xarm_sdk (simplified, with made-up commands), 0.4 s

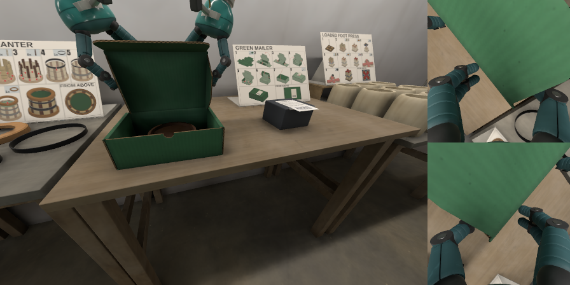R 594 -96 955, 0 34 -94, 72 66 24, 66, tips 0 -42 145, 12 41 147, -12 41 147. L 597 76 957, 0 -34 -94, -69 68 -25, 67, tips 0 43 145, 12 -41 147, -12 -42 147. Base. Head -15 31. Camera 190 -23 994, 83 -22 -52, -26 -97 0
right.set_servo_cartesian([593.7, -95.9, 955.1, 166.0, -13.9, 136.0])
right.set_gripper_position(445)
right.move_thumb(0.0, -41.9, 145.5)
right.move_index(11.5, 41.1, 146.8)
right.move_middle(-11.5, 41.4, 146.8)
left.set_servo_cartesian([597.2, 75.9, 957.1, -165.3, -13.9, -137.9])
left.set_gripper_position(450)
left.move_thumb(0.0, 42.6, 145.1)
left.move_index(11.5, -41.1, 146.5)
left.move_middle(-11.5, -41.6, 147.0)
base.move(0.0, 0.0, 0.0)
head.move(-15.1, 31.1)

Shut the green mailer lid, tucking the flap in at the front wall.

right.set_servo_cartesian([593.0, -88.3, 955.0, 165.9, -13.9, 136.0])
right.set_gripper_position(434)
right.move_thumb(0.0, -39.4, 145.4)
right.move_index(11.5, 40.7, 146.7)
left.set_servo_cartesian([597.2, 75.6, 957.0, -165.3, -13.9, -137.8])
left.set_gripper_position(435)
left.move_thumb(0.0, 40.9, 144.6)
left.move_middle(-11.5, -41.2, 147.0)
base.move(0.1, 0.0, 0.0)
head.move(-14.9, 31.0)
